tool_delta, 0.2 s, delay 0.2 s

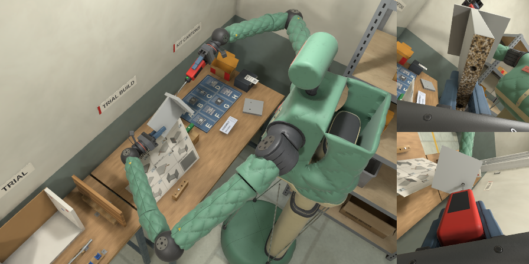R 31 1219 1268, -57 41 -71, -23 -91 -34, 42. L -127 1392 1032, 70 -21 68, 53 -47 -70, 16. Base. Camera 2596, 3 81 59, 100 -4 0

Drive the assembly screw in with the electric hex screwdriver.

R501501506499501503490 L501501506501498503484 B500500500
